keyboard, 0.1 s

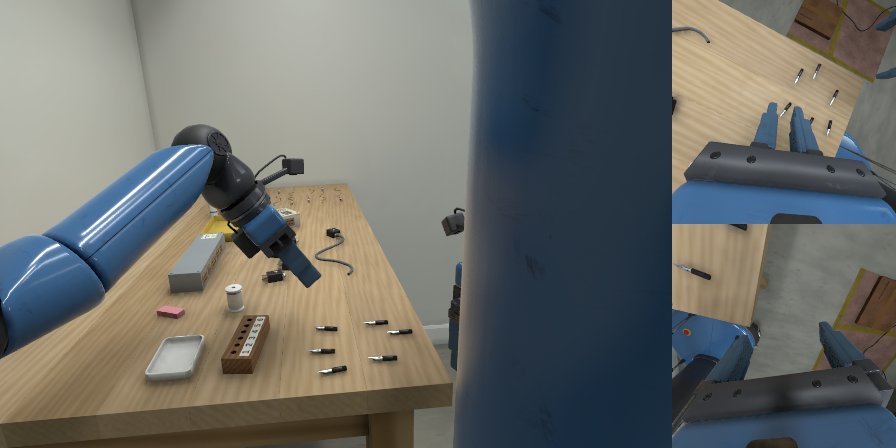R 179 301 451, 3 99 11, 85 -8 52, 94. L -56 246 576, 53 83 18, 35 -3 -94, 21. Camera 343, -1 29 96, 100 5 0

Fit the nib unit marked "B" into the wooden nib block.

L> d19 f3 s4 i1 e2 l3
